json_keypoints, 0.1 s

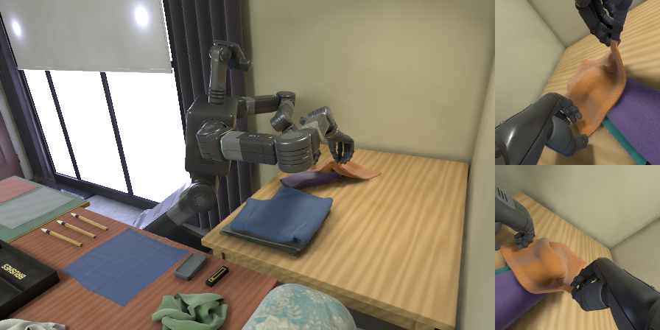R 513 -85 890, 6 -2 -100, 77 64 4, 0, tips 16 46 122, 22 57 127, 4 51 124, -12 48 121, -27 49 109. L 424 74 820, 5 0 -100, -99 -9 -5, 30, tips 15 -24 124, 21 -69 125, 4 -69 126, -12 -69 121, -28 -72 110. Base. Camera 226 -1292 1413, -5 92 -40, 100 2 -7
{"right": {"points": [505.3, -83.3, 1009.7, 505.2, -91.9, 889.5, 520.5, -79.1, 890.3], "thumb": [15.7, 45.9, 122.0], "index": [21.8, 57.3, 126.6], "middle": [4.0, 51.4, 124.3], "ring": [-12.1, 47.6, 121.5], "little": [-27.5, 49.4, 108.9]}, "left": {"points": [417.5, 73.7, 940.1, 399.1, 71.8, 818.9, 449.0, 76.1, 821.7], "thumb": [15.1, -24.0, 124.2], "index": [20.6, -69.4, 125.3], "middle": [4.3, -69.0, 125.5], "ring": [-12.4, -69.4, 121.4], "little": [-27.5, -71.6, 109.5]}, "base": [0.0, 0.0, 0.000]}

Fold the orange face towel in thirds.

{"right": {"points": [505.0, -83.4, 1009.5, 505.1, -92.0, 889.3, 520.4, -79.2, 890.1], "thumb": [17.7, 58.8, 116.3], "index": [19.6, 42.4, 121.3], "middle": [4.3, 47.7, 122.2], "ring": [-12.1, 47.5, 121.5], "little": [-27.5, 49.3, 108.9]}, "left": {"points": [418.7, 74.4, 940.3, 400.2, 72.5, 819.1, 450.3, 76.8, 821.8], "thumb": [15.3, -24.1, 124.2], "index": [20.7, -69.8, 125.3], "middle": [4.4, -69.7, 125.7], "ring": [-12.5, -69.4, 121.4], "little": [-27.5, -71.5, 109.5]}, "base": [0.1, -0.1, 0.000]}
